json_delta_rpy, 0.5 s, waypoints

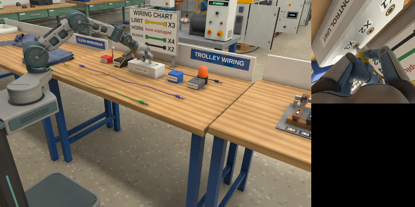R 843 -145 968, 79 -11 -61, 60 -7 79, 0, tips 0 21 129, 14 0 156, 0 -19 96, -14 0 156. Base. Camera -477 -1098 1468, 73 50 -46, 57 -82 0

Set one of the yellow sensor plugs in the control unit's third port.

{"arm": {"position": {"x": -0.3, "y": 1.0, "z": -5.5}, "thumb": {"thumb_x": 0.0, "thumb_y": 7.5, "thumb_z": -7.8}, "index": {"index_x": -19.8, "index_y": 0.0, "index_z": -12.0}, "middle": {"middle_x": 0.0, "middle_y": -4.7, "middle_z": 2.7}, "ring": {"ring_x": 19.5, "ring_y": 0.0, "ring_z": -12.1}}}
